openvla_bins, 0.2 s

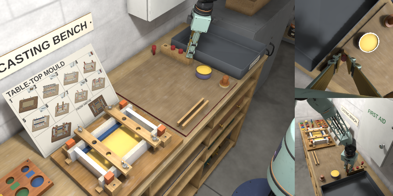R 230 -249 1557, -15 70 70, -7 70 -71, 24. Camera 996, 0 -72 -70

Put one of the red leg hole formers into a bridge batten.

128 125 124 128 128 128 27
